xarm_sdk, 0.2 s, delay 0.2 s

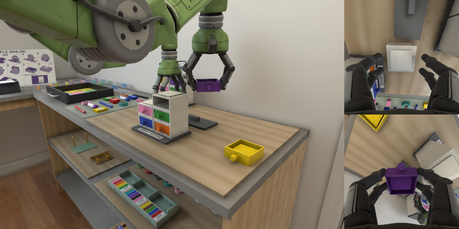R 497 -120 168, 16 14 -98, -67 74 -1, 62, tips 18 -39 146, 18 39 147, -18 39 147, -18 -39 147. L 562 106 75, 0 0 -100, -100 -6 0, 85, tips 18 51 147, 18 -50 147, -18 -51 147, -18 51 147. Base. Camera 9 -479 275, 66 69 -32, 72 -70 -2
right.set_servo_cartesian([497.4, -120.1, 168.0, -179.4, 12.4, -137.5])
right.set_gripper_position(419)
right.move_thumb(18.4, -39.2, 146.5)
right.move_index(18.4, 38.9, 146.7)
right.move_middle(-18.4, 38.9, 146.7)
right.move_ring(-18.4, -39.1, 146.5)
left.set_servo_cartesian([562.2, 105.9, 75.4, -179.8, 0.1, -86.8])
left.set_gripper_position(575)
left.move_thumb(18.4, 50.8, 146.8)
left.move_index(18.4, -50.4, 146.6)
left.move_middle(-18.4, -51.0, 146.8)
left.move_ring(-18.4, 50.7, 146.8)
base.move(0.0, 0.0, 0.0)

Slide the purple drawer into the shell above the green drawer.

right.set_servo_cartesian([427.3, -90.8, 185.9, -180.0, 12.2, -153.4])
right.set_gripper_position(321)
right.move_thumb(18.4, -34.9, 145.9)
right.move_index(18.4, 31.1, 146.0)
right.move_middle(-18.4, 31.1, 146.0)
right.move_ring(-18.4, -31.1, 145.8)
left.set_servo_cartesian([562.2, 105.7, 75.5, -179.7, 0.1, -86.8])
left.set_gripper_position(578)
left.move_thumb(18.4, 50.6, 146.7)
left.move_index(18.4, -50.6, 146.6)
left.move_middle(-18.4, -51.4, 146.8)
left.move_ring(-18.4, 50.5, 146.7)
